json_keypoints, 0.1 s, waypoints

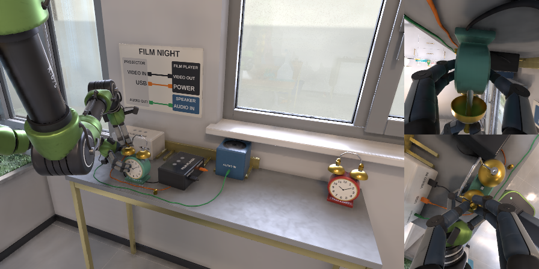R 536 80 155, 19 -17 -97, -68 -73 -1, 3, tips 0 -10 145, 12 9 146, -12 10 146. L 537 64 66, 16 -90 -41, 98 18 0, 44, tips 0 31 145, 12 -30 146, -12 -30 146. Base. Camera -94 -657 578, 78 49 -38, 54 -84 2
{"right": {"points": [513.4, 100.4, 271.1, 544.2, 88.4, 155.1, 528.6, 71.8, 154.9], "thumb": [0.0, -10.5, 144.5], "index": [11.5, 8.9, 146.0], "middle": [-11.5, 10.1, 146.4]}, "left": {"points": [518.0, 171.5, 115.7, 568.6, 69.6, 66.1, 506.0, 58.4, 65.9], "thumb": [0.0, 30.7, 145.1], "index": [11.5, -30.0, 145.8], "middle": [-11.5, -29.9, 145.8]}, "base": [0.0, 0.0, 0.000]}

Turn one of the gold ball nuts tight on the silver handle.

{"right": {"points": [513.5, 101.1, 271.6, 543.1, 87.8, 155.6, 529.4, 73.2, 155.5], "thumb": [0.0, -7.3, 143.5], "index": [11.5, 5.9, 144.9], "middle": [-11.5, 7.1, 145.5]}, "left": {"points": [515.8, 170.3, 111.8, 560.1, 68.0, 61.0, 511.9, 59.1, 60.7], "thumb": [0.0, 3.0, 136.1], "index": [11.5, -7.7, 139.7], "middle": [-11.5, -7.7, 139.7]}, "base": [0.0, 0.1, 0.000]}
